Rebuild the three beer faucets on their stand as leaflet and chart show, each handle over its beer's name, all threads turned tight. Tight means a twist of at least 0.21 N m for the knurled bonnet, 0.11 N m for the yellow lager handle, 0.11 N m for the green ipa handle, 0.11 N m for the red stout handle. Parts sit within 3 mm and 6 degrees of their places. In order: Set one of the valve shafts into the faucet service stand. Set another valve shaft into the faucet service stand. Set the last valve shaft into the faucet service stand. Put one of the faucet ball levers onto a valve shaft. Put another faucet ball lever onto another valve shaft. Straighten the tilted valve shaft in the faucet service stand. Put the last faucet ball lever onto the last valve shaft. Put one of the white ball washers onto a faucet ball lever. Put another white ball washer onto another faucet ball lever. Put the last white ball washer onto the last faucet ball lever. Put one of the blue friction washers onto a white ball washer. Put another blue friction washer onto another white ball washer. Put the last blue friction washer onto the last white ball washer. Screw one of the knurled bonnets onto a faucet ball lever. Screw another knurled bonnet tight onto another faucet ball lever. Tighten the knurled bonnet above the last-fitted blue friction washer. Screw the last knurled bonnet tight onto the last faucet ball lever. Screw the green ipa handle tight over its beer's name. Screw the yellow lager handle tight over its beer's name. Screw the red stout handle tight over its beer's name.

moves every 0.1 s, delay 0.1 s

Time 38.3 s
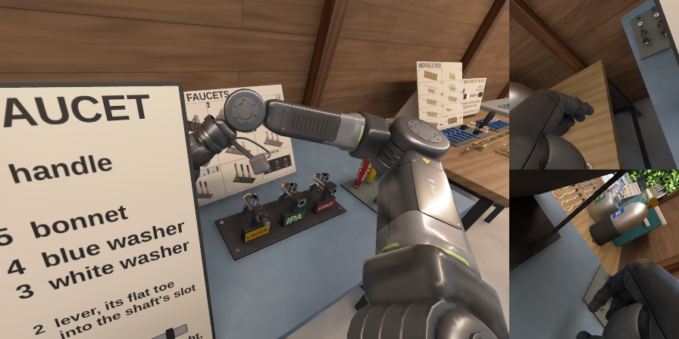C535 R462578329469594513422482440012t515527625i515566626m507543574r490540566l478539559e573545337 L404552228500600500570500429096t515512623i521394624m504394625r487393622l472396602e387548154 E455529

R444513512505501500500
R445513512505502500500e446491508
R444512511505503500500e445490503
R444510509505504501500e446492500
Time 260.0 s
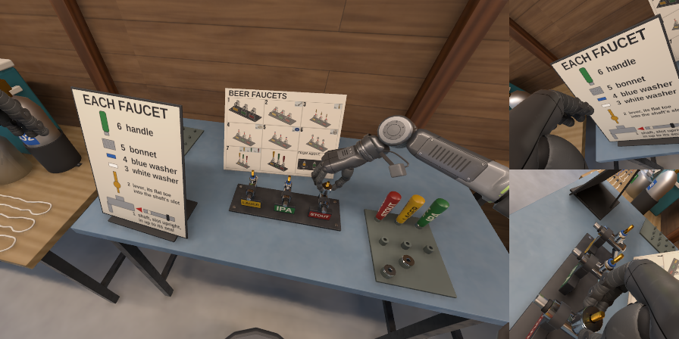C546 R552623352496600501402495521020t514531624i524565625m506566625r490543556l478541551e621573286 L419550303500600500517500401096t515512623i521394624m504394625r487393622l472396602e368552254 E491545

R500500501500541501500t502517494i498489497m500490496
R500501500501540500500t501515495i498490497m500491497
R500501500501540500500m500492497
R501500500500541500500t501517495
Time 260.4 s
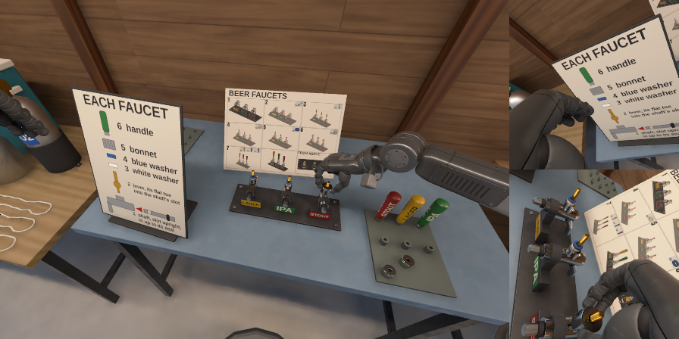C546 R552623352496600504430495571021t515530624i524565625m507565625r490543556l478541551e626570279 L419550303500600500517500401096t515512623i521394624m504394625r487393622l472396602e368552254 E491545

R501500501500544500500t502520493i498488496m499490496
R501500501500550500500t502522493i498487496m499489496
R501500501501556500500t502523492
R501500502501559499500t502525492i498487496m500489496
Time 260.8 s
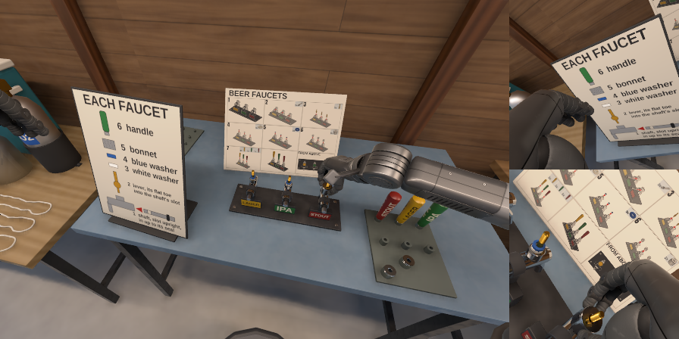C546 R552624351499600505482495598020t515530624i524565625m506565625r490543556l478541551e624574282 L419550303500600500517500401096t515512623i521394624m504394625r487393622l472396602e368552254 E491545

R501500501500549499500t501514496i499493498m500494498e465526534
R502499501500524499500t500502500i500499500m500499500
R502500501499493499500t501500500i500501500m500501500
R503500500498464500500t500500499i500503500m500502500
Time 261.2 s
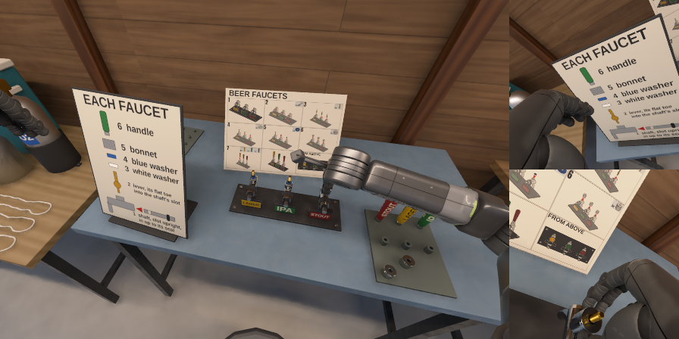C546 R552624351502600506542494590022t514528624i524564625m506565625r490543556l478541551e613584293 L419551303500600500517500401096t515512623i521394624m504394625r487393622l472396602e368552254 E491545

R503500500498448500500t500500499i500503500m500503500
R502500499499444500500m500503500e531467469
R501499500499447501500m500501500
R500498500499452501500
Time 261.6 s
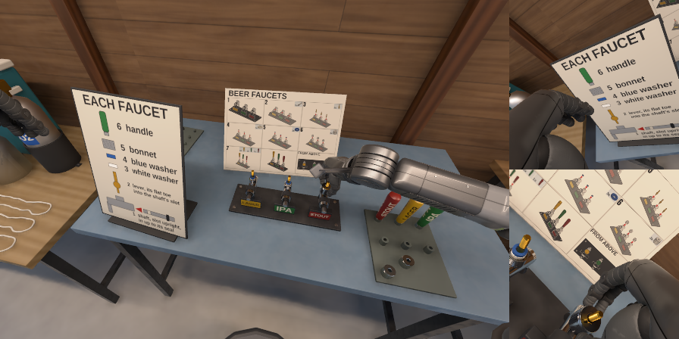C546 R552624352501600503486497599027t515526624i524568625m506568625r490543556l478541551e622575283 L419550303500600500517500401096t515512623i521394624m504394625r487393622l472396602e367552254 E491545

R499498501499456501500
R499498500499458501500
R500498501500459501500
R500498501500458501500
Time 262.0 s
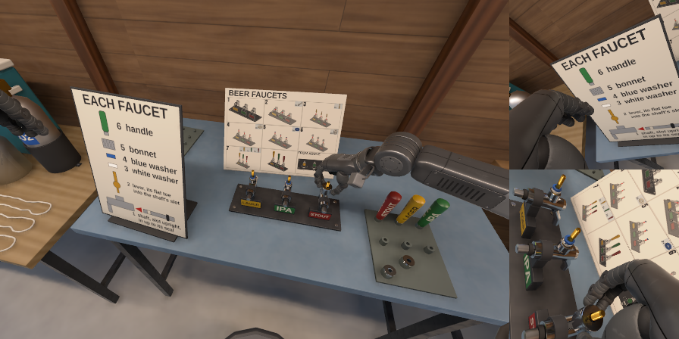C546 R552624351499600501431499573027t515526624i524569625m506568625r490543556l478541551e626570280 L419550303500600500517500401096t515512623i521394624m504394625r487393622l472396602e368552254 E491545

R499498500500456500500
R499498500500450499500
R499498500500444499500i499498499
R499499500500440499500e465509541
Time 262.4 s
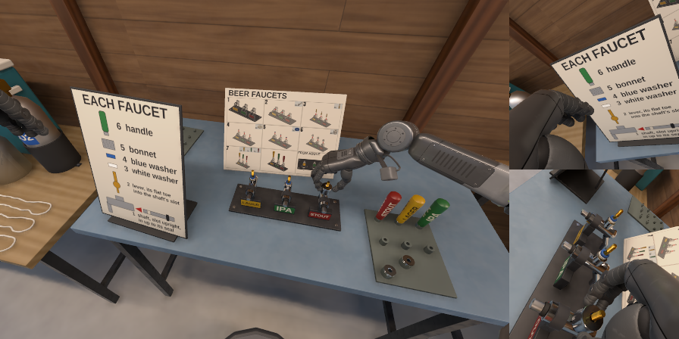C546 R552624352499600500402499520027t515526624i524569625m506568625r490543556l478541551e621573287 L419550303500600500517500401096t515512623i521394624m504394625r487393622l472396602e368552254 E491545

R500499499500445499500t500501500i500501500m500501500r500497510l501498509
R500498499500468499500t500504499i500499500m500498499l501498508
R501499499500497499500t502518495i499492498m499491497r500499505l500499504
R501500499500528499500t504532487i498484495m499484493r500501498l500500498
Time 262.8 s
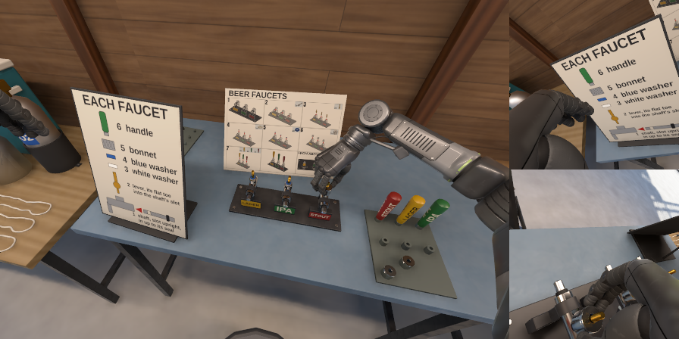C546 R552624351500600500411500453026t515527624i524568625m506568625r490540564l479539558e609576299 L419551303500600500517500401096t515512623i521394624m504394625r487393622l472396602e368552253 E491545

R501500498500549499500t505540480i498480493m499481491r500500497
R501499498500557500500t505538481r500500497l501501498
R501499498501557500500t506538481i497480493m500481492r500500497l501501498e529484466
R500499499501551500500t507537482l501501498
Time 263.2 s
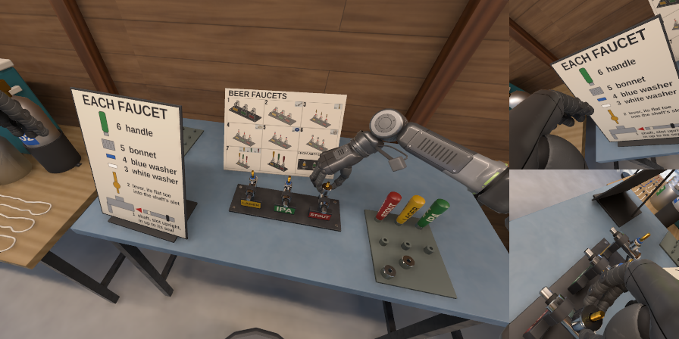C546 R552624352501600499400501505020t513531623i525566624m506566624r490540562l479540556e618574290 L419551303500600500517500401096t515512623i521394624m504394625r487393622l472396602e367552253 E491545

R500499499501546500500t507533485i496483494m499483493r500501497l500500498
R500500499500544500500t507529488i497485495m499485494l500500498
R500500500500543500500t506524491i497488497m499488496r500501497l500500498
R500500500500543500500t505521492i498489497m500490496l500501498
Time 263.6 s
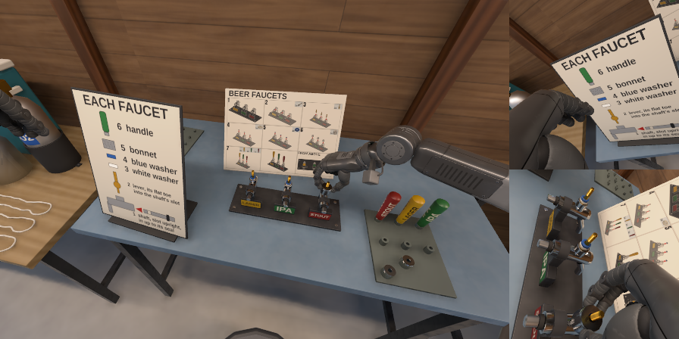C546 R552624352501600499424501565020t514531623i524566624m506565624r490541558l479540553e625569282 L419551303500600500517500401096t515512623i521394624m504394625r487393622l472396602e368552254 E491545

R499500500500545500500t504519494i498490497m500491497r500501498
R499500501501550500500t503518494m500492497
R499499501501554500500r499501499
R500499501500558500500i498491498m500493498
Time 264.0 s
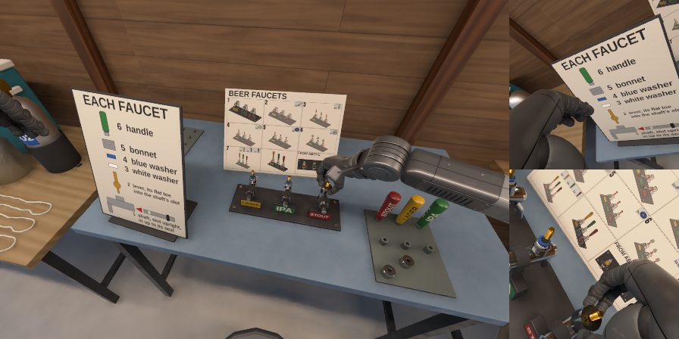C546 R552624352500600499475501597021t516530623i524566625m506565624r490542556l478541551e623572283 L419551303500600500517500401096t515512623i521394624m504394625r487393622l472396602e368552254 E491545

R500499501500556500500t502515495i499493498m500495498
R500499502500535499500t500505499i500498500m500498500r501500500
R501499502500506499500t500499500i500501500m500501500
R501499501500474499500i500502500m500501500
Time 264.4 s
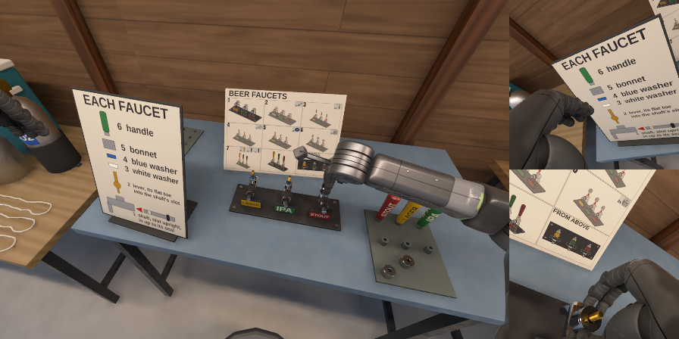C546 R552624351499600500542501591022t515528624i524566625m506565624r490543556l478541551e613581293 L419551303500600500517500401096t515512623i521394624m504394625r487393622l472396602e368552254 E491545

R501500500499453500500t501500500i500503500m500502500
R502500499499444500500i500501500m500502500
R501499499500444500500i500499500e523475475
R500499500500448501500
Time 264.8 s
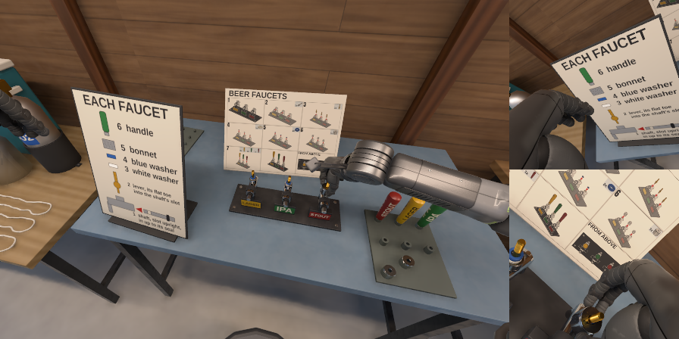C546 R552624352501600498493502600027t516526624i524568625m506567625r491543556l478541551e621575285 L419551303500600500517500401096t515512623i521394624m504394625r487393622l472396602e368552254 E491545

R500498500500452501500r500500501
R500498500500455501500i500498500
R500498500500456501500
R500499500500456502500i500497499
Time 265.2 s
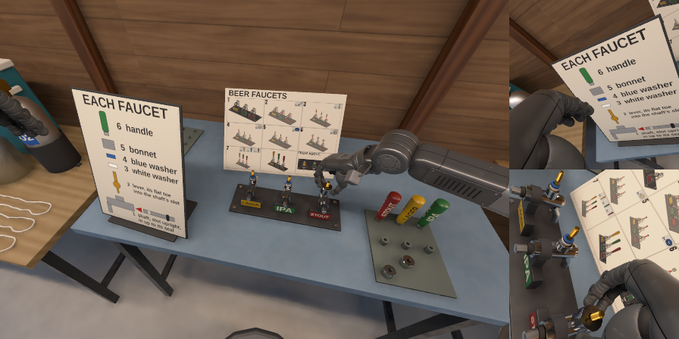C546 R552624351502600499433502574027t516526624i524568625m506568625r491542556l478541551e625569281 L419550303500600500517500401096t515512623i521394624m504394625r487393622l472396602e368552254 E491545

R500498500500455502500
R500499500500450501500e483507524
R500499500500445500500i499497499
R500499500500441500500
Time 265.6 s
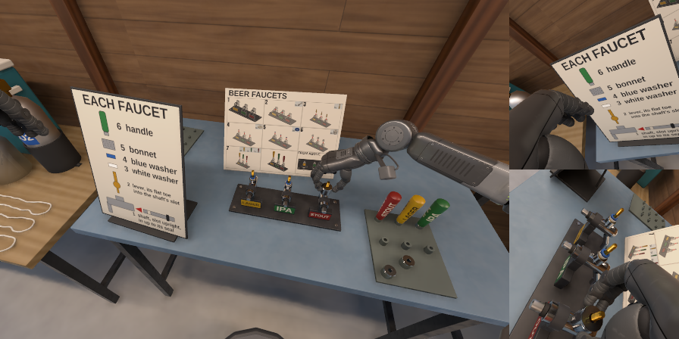C546 R552624352501600499402501521026t516526624i524567625m506568625r491543557l478541551e621572287 L419550303500600500517500401096t515512623i521394624m504394625r487393622l472396602e368552254 E491545

R500499499500444500500t499501501i500501501m500501501r499498510l500498509
R500498499500466500500t500503500i500500501m500499500r499498509l500498508
R501498499500494500500t501517495i499494498m500492497r499499505l500499504
R501499499500526499500t503533486i498484495m499483493r500501498l501501498
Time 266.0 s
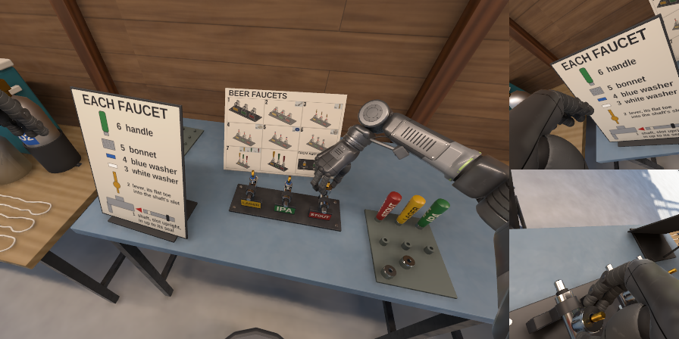C546 R552624351500600500411500454026t515527625i524568625m506568625r490540564l478539558e609575299 L419551303500600500517500401096t515512623i521394624m504394625r487393622l472396602e368552253 E491545

R501499498501547499500t504536484i498482494m499482493r500500497
R501499498501557500500t505536483i498481494m500482493r500500497l501501498e533488464
R500499499501557501500r500500497l500500498
R500499500500552501500t504531486i497484495m500483493l500500498
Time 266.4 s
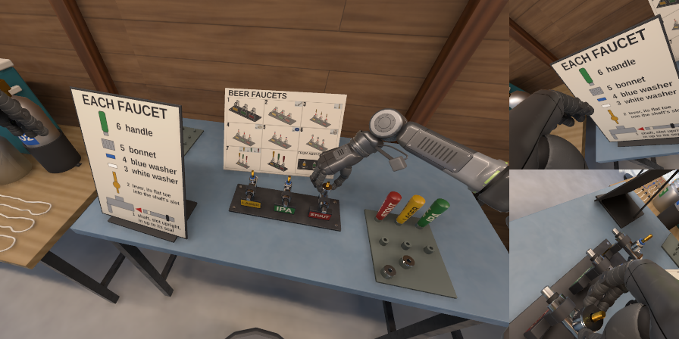C546 R552624352501600500400501503019t515531623i525566625m506566625r490541562l479540556e618573290 L419550303500600500517500401096t515512623i521394624m504394625r487393622l472396602e367552253 E491545

R500499499500546500500t504526489i497487496m499486494r500501497l500500498
R500499500500543500500t503519493i497491497m499490496l500501498
R500499500500543500500t503513496i498493498m499493497r500501497l500501498
R500499500500543500500t502511497i498495499m500494498l500501498
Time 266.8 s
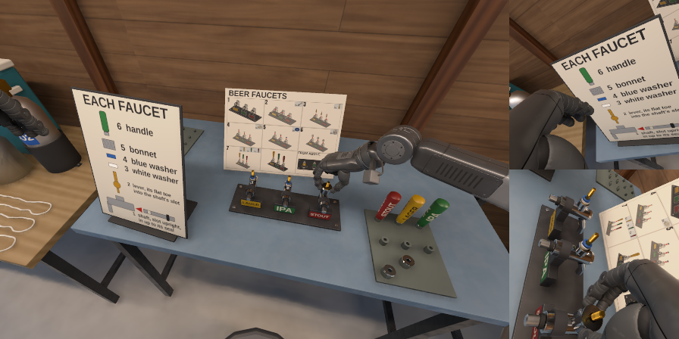C546 R552624352501600499423501564020t515531624i525566625m506566625r490542559l478541553e625569282 L419550303500600500517500401096t515512623i521394624m504394625r487393622l472396602e368552254 E491545

R500499500500545499500t501510498m500495499r500501498
R500499501501549500500t501513496i498493498m500494498
R500499501501554500500t501516495i499492498m500492497
R501499501501557500500t501517495i499491498m500491497
